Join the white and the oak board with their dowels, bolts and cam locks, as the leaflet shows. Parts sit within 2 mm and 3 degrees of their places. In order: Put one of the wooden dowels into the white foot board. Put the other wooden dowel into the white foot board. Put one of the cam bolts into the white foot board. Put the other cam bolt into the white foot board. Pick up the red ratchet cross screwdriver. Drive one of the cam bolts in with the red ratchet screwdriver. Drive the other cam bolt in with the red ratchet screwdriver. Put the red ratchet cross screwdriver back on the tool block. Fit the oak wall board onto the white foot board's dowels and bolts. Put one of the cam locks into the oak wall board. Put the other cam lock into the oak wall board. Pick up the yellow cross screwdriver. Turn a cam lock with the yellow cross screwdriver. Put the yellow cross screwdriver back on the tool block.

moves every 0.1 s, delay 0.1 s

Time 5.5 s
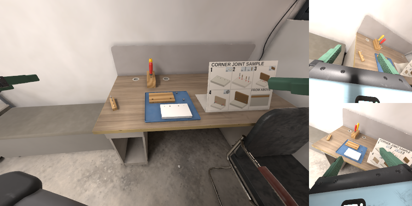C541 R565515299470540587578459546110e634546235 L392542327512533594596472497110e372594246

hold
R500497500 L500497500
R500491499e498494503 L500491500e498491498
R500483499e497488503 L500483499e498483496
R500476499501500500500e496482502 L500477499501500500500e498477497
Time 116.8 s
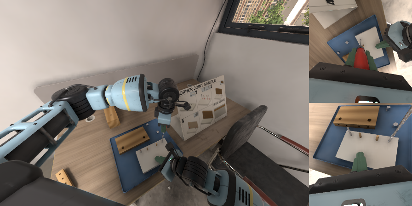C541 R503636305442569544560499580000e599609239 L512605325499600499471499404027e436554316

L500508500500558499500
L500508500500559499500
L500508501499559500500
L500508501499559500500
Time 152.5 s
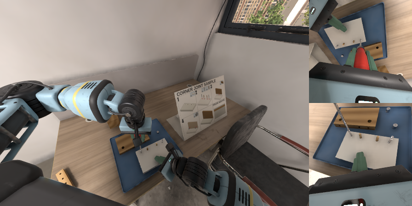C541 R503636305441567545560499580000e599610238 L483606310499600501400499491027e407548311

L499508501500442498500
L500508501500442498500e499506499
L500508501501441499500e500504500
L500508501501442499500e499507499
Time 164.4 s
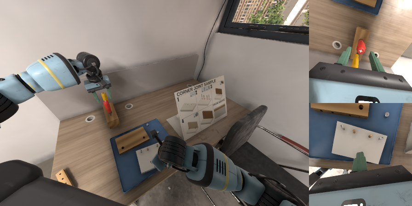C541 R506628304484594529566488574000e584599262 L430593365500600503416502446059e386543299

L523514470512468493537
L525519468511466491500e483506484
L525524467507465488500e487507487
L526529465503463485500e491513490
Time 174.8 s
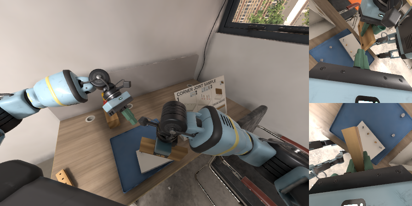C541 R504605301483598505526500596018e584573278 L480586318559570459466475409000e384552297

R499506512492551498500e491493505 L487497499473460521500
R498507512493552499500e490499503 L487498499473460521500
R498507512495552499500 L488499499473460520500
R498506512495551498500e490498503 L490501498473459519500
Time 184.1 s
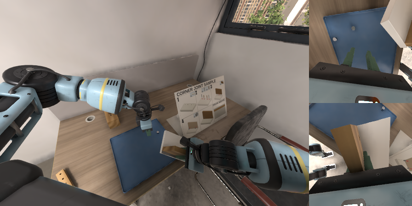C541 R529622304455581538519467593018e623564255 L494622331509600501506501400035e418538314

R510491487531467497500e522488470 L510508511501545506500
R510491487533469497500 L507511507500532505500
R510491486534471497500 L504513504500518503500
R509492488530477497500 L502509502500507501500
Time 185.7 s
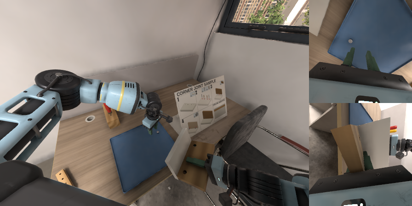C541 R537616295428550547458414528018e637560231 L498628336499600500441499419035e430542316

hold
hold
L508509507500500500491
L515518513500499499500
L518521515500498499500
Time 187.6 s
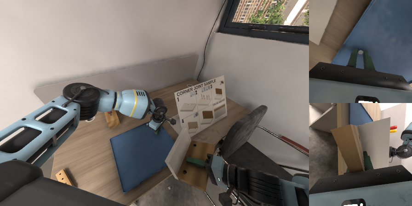C541 R537616295428551547458414528018e637560231 L506642343500600500441500419019e441553316

hold
L500500500500500500481
hold
hold
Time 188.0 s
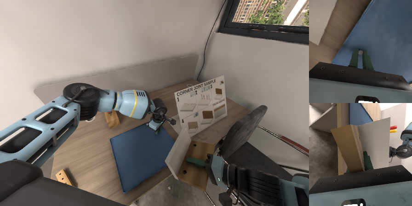C541 R537616295428550547458414528018e637560231 L506642343500600501441500419013e441553316

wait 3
L500487499
L501474497
L504462490503499497500
L507457481505498495500e483467501
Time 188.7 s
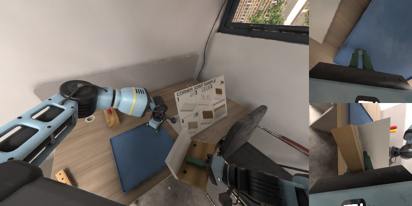C541 R537616295428550547458414528018e637560231 L506636343500600501441501419012e440550316

L510450475507497493500
L511448472508497492500
R500498500 L512446471508497492500
L512448469506497492500
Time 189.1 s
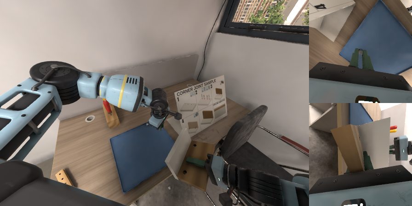C541 R536616295428550547458414528018e637560231 L510615333510599512445515418012e432535315

L514452463502498491500
L516460456497500489500e492481495
L518476448487503488500e493496499
L520492442478506488500e494514503
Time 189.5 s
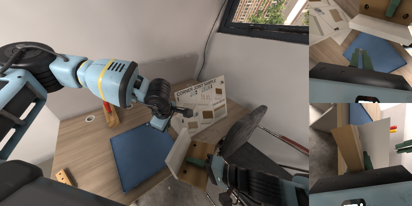C541 R536617295428550547458414528018e637560232 L516594317524596516451526417012e428524313

L519506442473507489500e498530506
L518513449475507490500e501536506
L514525464482505493500e505535505
L511533479490502496500
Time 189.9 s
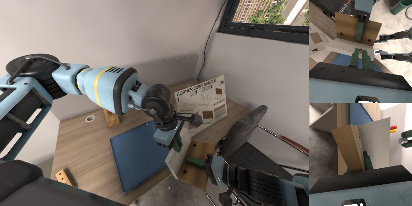C541 R537616295428551547458414528018e637560231 L524594293539590481446505416012e427533315

L508533489
L505527495499500499500
L502517498
hold
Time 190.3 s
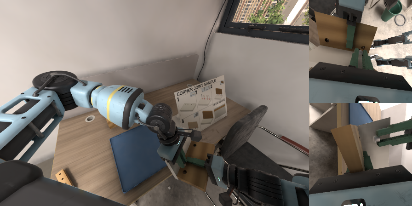C541 R536616295428551547458414528018e637560231 L528607286542586472445500417012e430544316

hold
hold
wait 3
L500504496499500500500
L501508493
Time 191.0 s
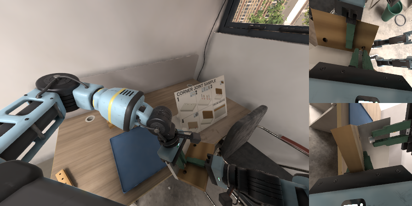C541 R536616295428551547458414528018e637560231 L528608286542586472445500417012e430545316

L502509491499500500500
L502509492499500500500
L502508494499500500500
L503507497
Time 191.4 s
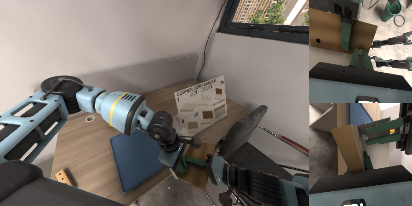C541 R536616295428551547458414528018e637560231 L529612283542586471445498417012e432547316

L503506498
L503505498
L502504499
hold
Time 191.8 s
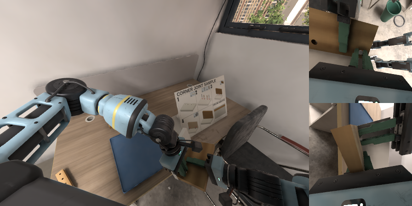C541 R537616295428551547458414528018e637560231 L530615282542586470445498417012e434549316

hold
L500500500500500500500
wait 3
L500501500500500500510
hold
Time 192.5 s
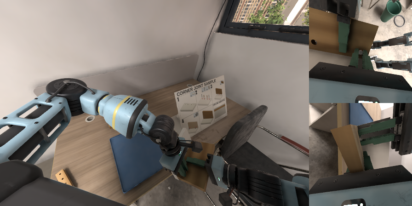C541 R537616295428551547458414528018e637560231 L530615282542586470445498417012e433549316

hold
L501500500
hold
L497491503
L492478506
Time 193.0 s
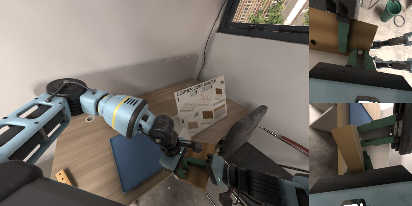C541 R537616295428551547458414528018e637560231 L530615281542586470445498417022e433549316

L489466507
L490459508500498501500
L488460517504491506500
L485463530508484511512e495455495
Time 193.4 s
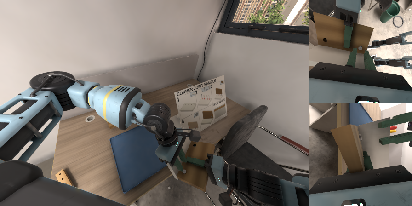C541 R536616295428550547458414528018e637560231 L526601285542586471446498416022e428542316

L480475543510476512500
L475488553511469512500
L473504557510467509500
L474517558508468506500
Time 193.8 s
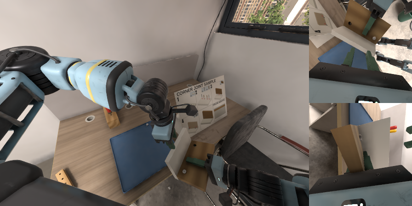C541 R536616295428550547458414528018e637560231 L517590303532595497478504402034e423525313

L474524558507469503500e489503499
L473526557506469501500e490506500
L474531553501470502500
L475539548495470503500
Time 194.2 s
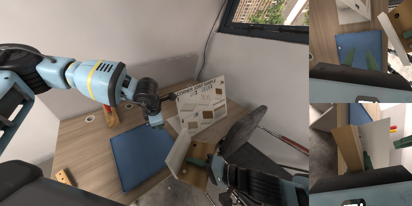C541 R536616295428550547458414528018e637560231 L505599328522596520525514404034e419526312

L478544539488471506500
L480549530482474509500
L487544520484480507500
L492534511490488505500
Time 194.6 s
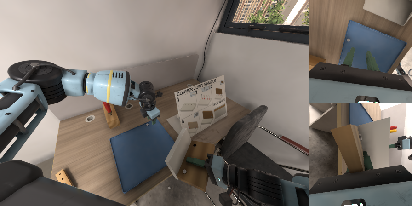C541 R536616295428551547458414528018e637560231 L495618345505599509563504422034e424537315

L496519504495495503500
hold
hold
L501500500
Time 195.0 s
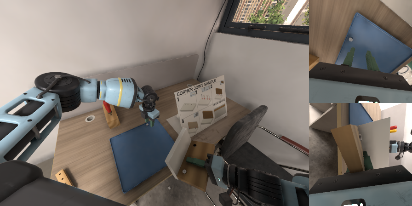C541 R536616295428551547458414528018e637560231 L493627348500600499571499430034e429544316

hold
hold
hold
L497506505500498500491
L494512512500496500500
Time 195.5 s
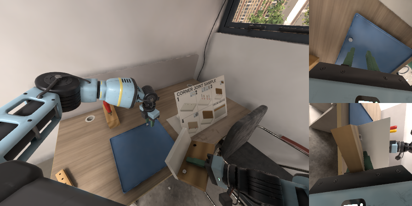C541 R536616295428551547458414528018e637560231 L493627348500600499571500429034e429544316

L492515515501495500500
L491515516501495500500
L492515515501496500500
L494512512500497500500
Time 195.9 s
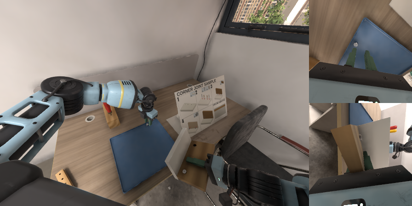C541 R536616295428551547458414528018e637560231 L490633354500600500575500434025e430548316

L497506507
hold
L500499500501500499500
hold
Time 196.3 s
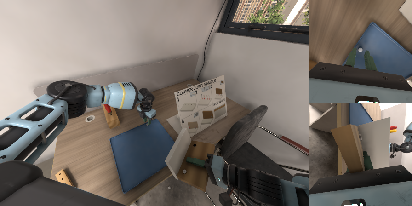C541 R536616295428551547458414528018e637560231 L489637358500600500577500436025e431551316

L500500500
hold
hold
hold
L500505499500499501494
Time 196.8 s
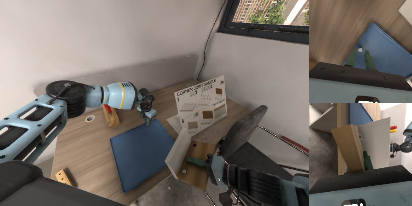C541 R536616295428551547458414528018e637560231 L489637358501600500577500437025e431551316

L499511499
L499512500500499500500
L500510500500499500500
hold
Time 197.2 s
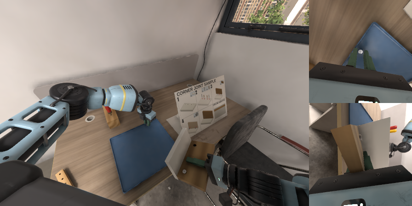C541 R536616295428551547458414528018e637560231 L488641358500600500578500438019e431553316

L500501500
hold
L500500500500500500481
L500500500
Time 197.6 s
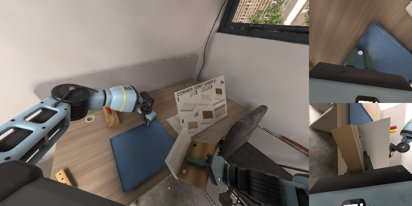C541 R536616295428550547458414528018e637560231 L489641358500600500578500438018e432554315

hold
hold
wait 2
L500488499e499490501
L502476498500502499500e495482501
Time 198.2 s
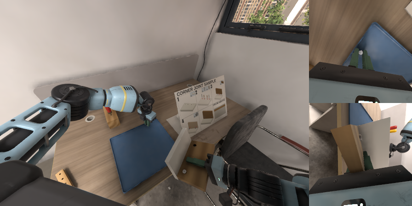C541 R536616295428551547458414528018e637560231 L489641357499600500578500438012e432554315

L512467492501509498500
L522466483502518496500
L530462477503524495500
L534460474503527494500
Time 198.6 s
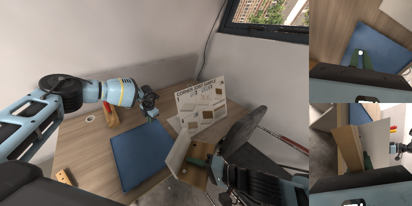C541 R536617295428550547458414528018e637560231 L495627353504600503565499424012e430546316

L536460473504529494500
L536460472505529494500
L536460472506528494500
L537459473507528494500
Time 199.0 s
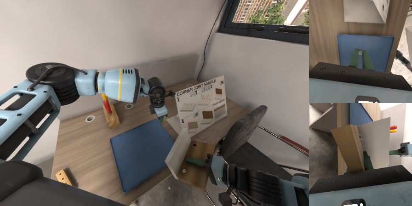C541 R536617295428550547458414528018e637560231 L511609341515599506527501404012e430537316

L537461472507529494500e512481498
L538464470506530494500
L539476468499531491500
L539490466492531489500
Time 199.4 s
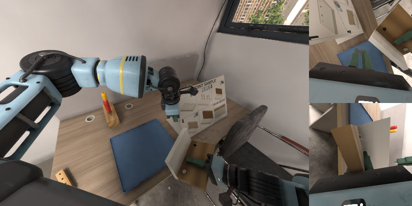C541 R536616295428551547458414528018e637560231 L528592328527596505483510402012e436529315

L536505468488528488500
L530516473487523488500
L521527481490514491500
L513532489495507495500
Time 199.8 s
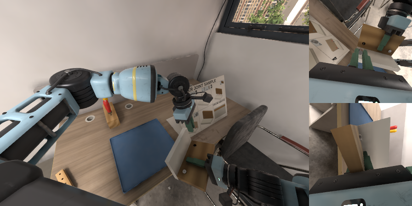C541 R536616295428551547458414528018e637560231 L542596315540588476448500415012e443541316

L508530494498503498500
L505526496
L502515499
hold
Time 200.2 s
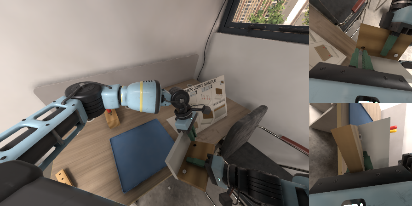C541 R536616295428551547458414528018e637560231 L546608313542586471444499417012e447551315

hold
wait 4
L500504496
L500508492499499499500
L501510491
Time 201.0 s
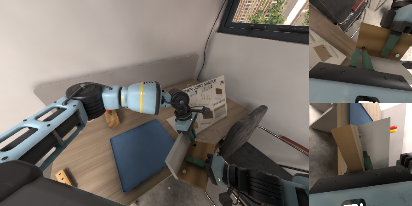C541 R536616295428551547458414528018e637560231 L546609312542586472445499417012e447552315

L501509493
L502508495
L503507497
L503507498e504501499
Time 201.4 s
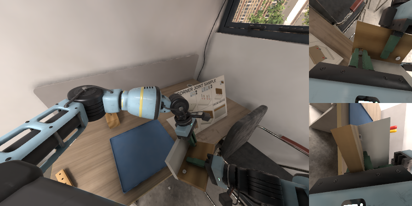C541 R536616295428551547458414528018e637560231 L546613309543586471445499416012e447554315

L503507498e503501499
L502505498e502503499
L501504498499500500500e501502500
hold
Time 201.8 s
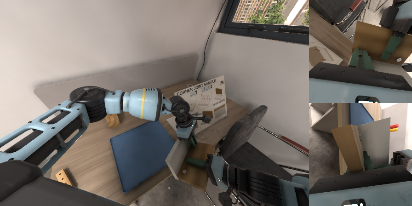C541 R537617295428552547459414531018e637560231 L547615309543586471445499416012e448555315

L501503499500500500500
hold
hold
L499501500
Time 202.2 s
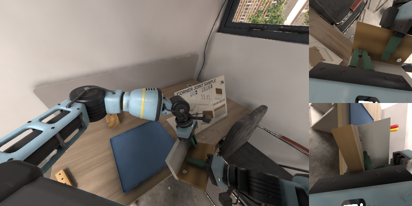C541 R537617295428552547459414531018e637559231 L547614308543585471445499416012e448554315

L498499500
L498497501
L498497501
hold
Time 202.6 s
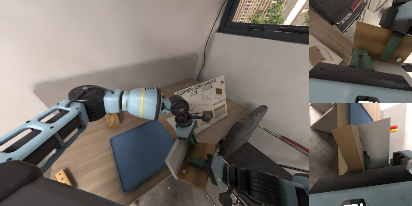C541 R536616295428551547458414529018e637559232 L547613309543585471445499416012e447554315

hold
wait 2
L500501500
L501502499
hold
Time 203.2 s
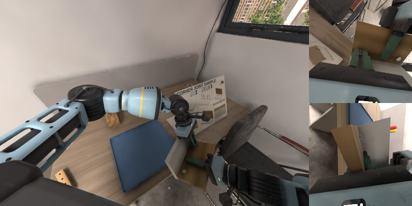C541 R536616295428551547458414528018e637559231 L546613309543585471445499416012e447554315

L501501499
hold
L501502499
hold
L500501499
R499498500502499500500
L501501499
R500498500 L501502499
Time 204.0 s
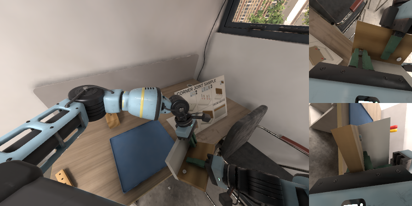C541 R537616295428551547458414529018e637560231 L547614309543586471445499416012e447554315

hold
L501502499
hold
L500502499
R499497500 L500502500
L501501500
L502501500
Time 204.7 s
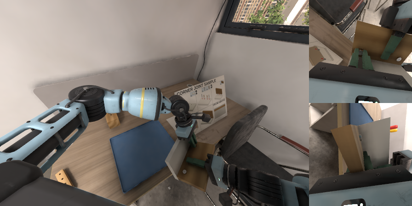C541 R537616295428551547458414529018e637559231 L547614309543585471445499416012e447554315

L502501499
L501501498
L501501497
L500501498
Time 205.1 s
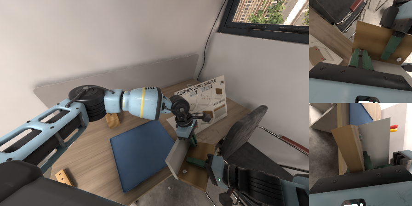C541 R537616295428551547458414529018e637560231 L547614309543586471445499416012e447554315

L499502498
L499502498
L499502499
hold
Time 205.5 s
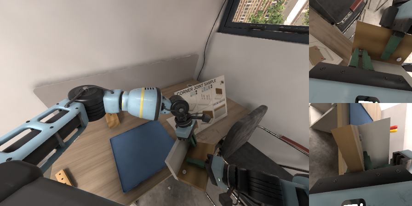C541 R536616295428551547458414529018e637559231 L547614309543586471445499416012e447554315

L500503500
L500503501
hold
L500502501
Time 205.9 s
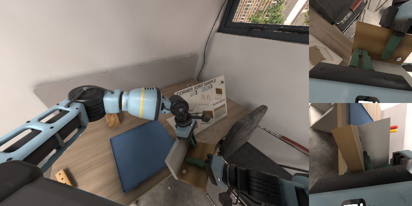C541 R536616295428551547458414529018e637559232 L546614309543585471445499416012e447554315

L501502502
L502502502
L502502501
L502501500
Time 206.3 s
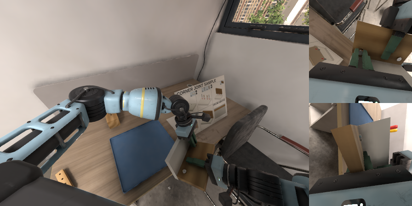C541 R537616295428551547458414529018e637559232 L547614309543585470445498416012e447554315

L501501500
L500502500
hold
hold
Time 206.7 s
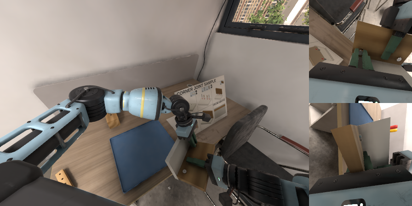C541 R537616295428551547458414529018e637559231 L547614309543585471445499416012e448554315

L500501500
L501501500500499500500
L502501499
L503500499
L502500498
